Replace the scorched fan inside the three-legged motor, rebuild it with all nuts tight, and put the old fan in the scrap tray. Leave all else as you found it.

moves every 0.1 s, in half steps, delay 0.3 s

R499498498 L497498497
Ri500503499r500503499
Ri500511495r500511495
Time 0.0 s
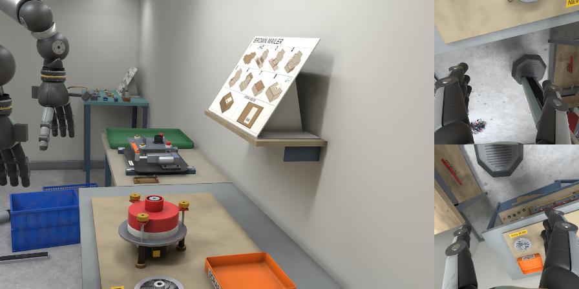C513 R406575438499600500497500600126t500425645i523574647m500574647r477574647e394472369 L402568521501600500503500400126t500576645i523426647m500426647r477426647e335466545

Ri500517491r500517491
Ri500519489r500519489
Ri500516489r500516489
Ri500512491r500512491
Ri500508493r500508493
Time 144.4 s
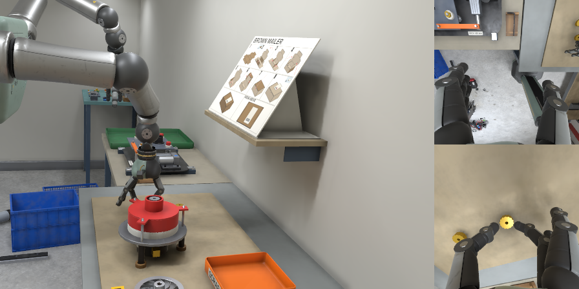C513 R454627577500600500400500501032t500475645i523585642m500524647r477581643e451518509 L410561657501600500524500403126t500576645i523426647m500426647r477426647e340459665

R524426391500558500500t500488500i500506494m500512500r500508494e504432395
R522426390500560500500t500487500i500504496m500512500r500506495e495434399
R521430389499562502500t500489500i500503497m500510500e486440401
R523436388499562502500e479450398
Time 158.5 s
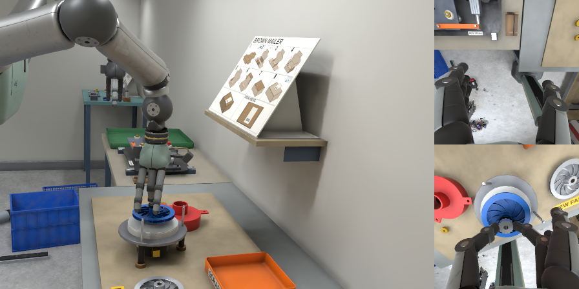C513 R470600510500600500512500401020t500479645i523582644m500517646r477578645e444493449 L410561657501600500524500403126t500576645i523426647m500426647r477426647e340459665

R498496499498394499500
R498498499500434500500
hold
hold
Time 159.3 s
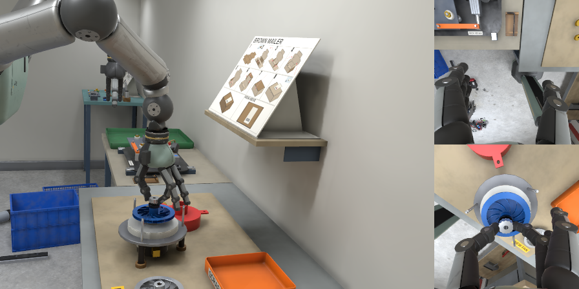C513 R471600510500600499592500460020t500479645i523582644m500517646r477578645e444491451 L410561657501600500524500403126t500576645i523426647m500426647r477426647e340459665

R499498498500510500500t500499500m500501500
R498498499500520500500
R498498499500536500500t500499500
R499498498502568499500m500500499
R497498497502600499500t500498500m500502500
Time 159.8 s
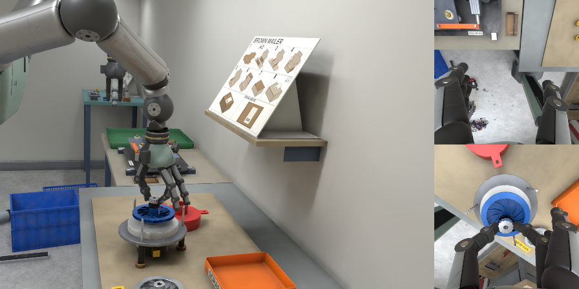C513 R471600510500600499589500455023t500478645i523582644m500518647r477578645e444491451 L410561657501600500524500403126t500576645i523426647m500426647r477426647e340459665

R497498497502614499500t500498500m500502500
R497500497500614500500t500498499e503514497
R496500499500616500500t500500499i500506497m500502500r500507497
R498498501501614498500i500508495m500502500r500509496
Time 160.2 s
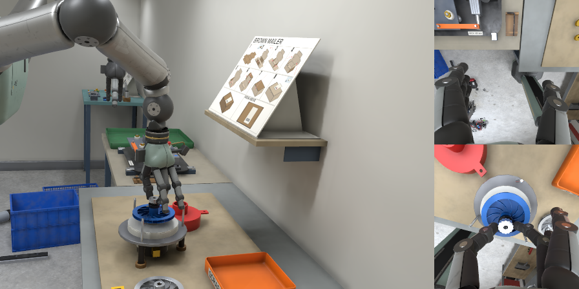C513 R470599510500600500540500408027t500476645i523582644m500520646r477578645e444495448 L410561657501600500524500403126t500576645i523426647m500426647r477426647e340459665

R498498499501614498500t500501500i500512492r500515491
R497500497502616501500i500510493r500513491e501512496
R498500499502614499500t500500501m500501500r500513491
R498498499501614498500
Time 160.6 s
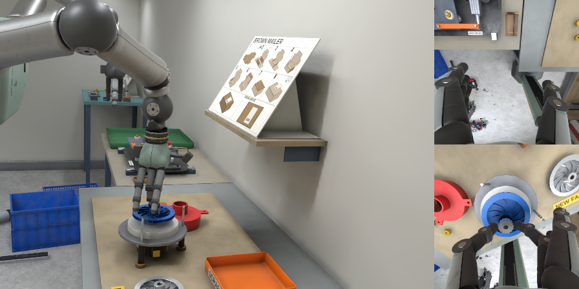C513 R470600510500600499466500406029t500476644i523588641m500522646r477585642e444499447 L410561657501600500524500403126t500576645i523426647m500426647r477426647e340460665

R498498499500614500500i500505496r500506495e503506503
R498498499502614501500i500506495e501494504
R498498499502616499500
R498498499501614498500e502508501
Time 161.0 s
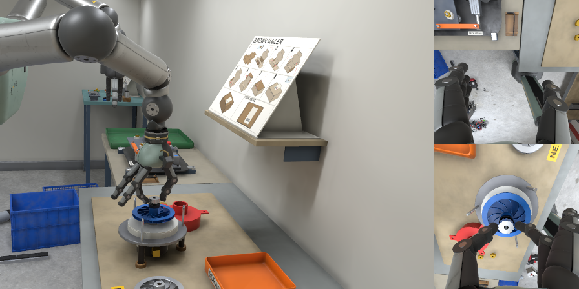C513 R470600510500600500406500465030t500476645i523597634m500523647r477600631e444501447 L410561656501600500524500403126t500576645i523426647m500426647r477426647e340460665

R498500499500614500500e504496509
R498500499502616501500i500501499e502494507
R498498499502616499500
R498498499501616498500e502506501
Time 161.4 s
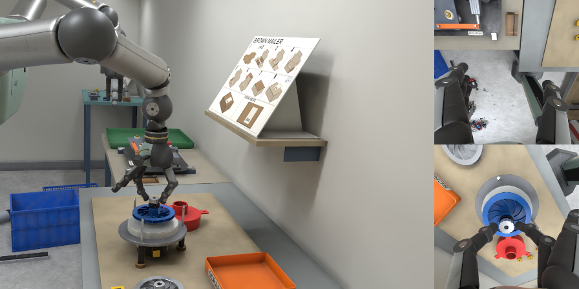C513 R470600510500600500413501549030t500475645i523602630m500523647r477602629e445500447 L410561657501600500524500403126t500576645i523426647m500426647r477426647e340460665

R498498499500614500500e502492507
R501498498502616501500
R501498498502616499500e501506502
R499500498501616498500e501494504
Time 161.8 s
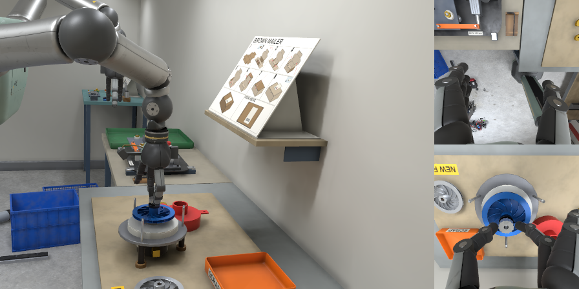C513 R470600510500600499492501600030t500476645i523601630m500523647r477602629e445500447 L410561656501600500524500403126t500576645i523426647m500426647r477426647e340460665

R497498497501616498500e502492509
R498498499502616499500
R499498498502614499500e501514496
R499500498502608501500
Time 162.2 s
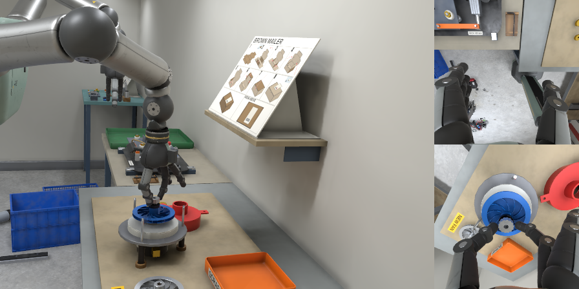C513 R471600510500600499563500577030t500476645i523601630m500523647r477602629e445500447 L410561656501600500524500403126t500576645i523426647m500426647r477426647e340460665

R499500498500568500500
hold
hold
hold
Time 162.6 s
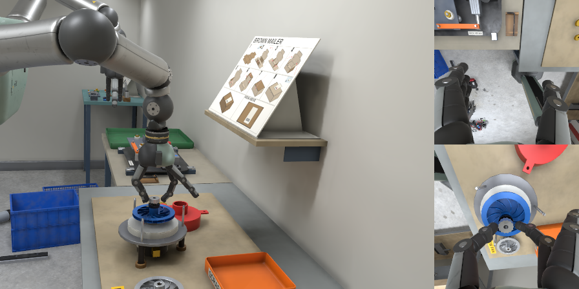C513 R471600510500600500600500508030t500476645i523601630m500523647r477602629e445503446 L410561657501600500524500403126t500576645i523426647m500426647r477426647e340459665

R496498499500496500500t500504500m500497500
R497498497500490500500t500506500m500495500
R497498497500482500500
R496498499500470500500t500501500m500495500
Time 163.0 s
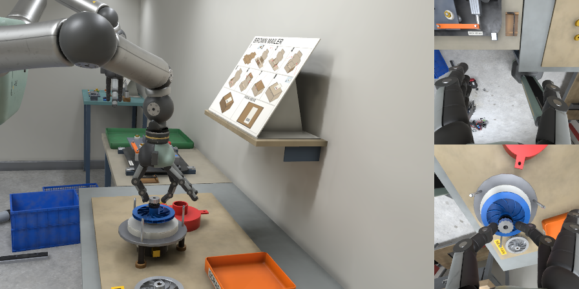C513 R471600510500600499600500504030t500476645i523601630m500523647r477602629e445503446 L410561657501600500524500403126t500576645i523426647m500426647r477426647e340459665

R498500499500438500500t500504499m500496499e500488506
R498500499500404500500t500510496i500499501m500486495r500497503
R498498499500388500500t500516494i500496504m500478491r500494505
R498498499499384502500t500517493i500493506m500476489r500494505e500482506
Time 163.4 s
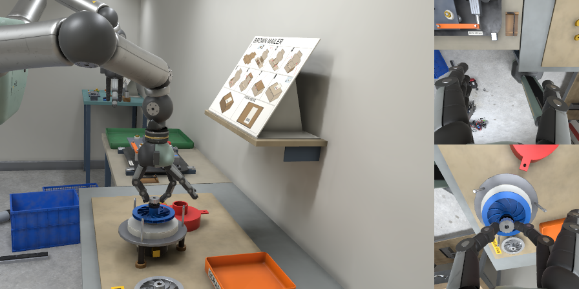C513 R470600510500600499597500524023t500479646i523601630m500520647r477602629e445501447 L410561657501600500524500403126t500576645i523426647m500426647r477426647e340460665

R496496499499384502500i500493506m500475489r500494505
R496496501498384499500i500493505r500494505
R496496501498382499500i500494504r500493505e501482511
R496496499498382501500i500495503r500493505
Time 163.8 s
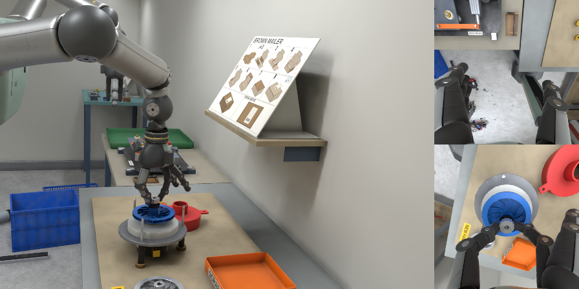C513 R470600510500600500538500593020t500480645i523595635m500519646r477596634e444498447 L410561656501600500524500403126t500576645i523426647m500426647r477426647e340459665

R494496498499384502500i500494503e500480515
R494496498500384500500i500494503r500495503
R494498498498386499500i500494503r500497502
R494498498498382499500i500494503e502504501
